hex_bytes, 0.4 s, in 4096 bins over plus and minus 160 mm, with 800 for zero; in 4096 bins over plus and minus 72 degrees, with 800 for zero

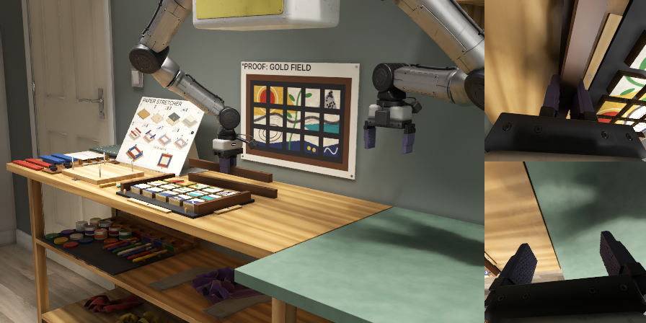R 373 228 1371, 0 100 0, 72 0 -69, 94. L -48 378 1790, 0 100 0, -69 0 -72, 18. Base. Camera 446, 0 19 98, 100 0 0

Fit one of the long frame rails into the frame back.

800800800800800800000789AD59198027FF80EFEA800800800
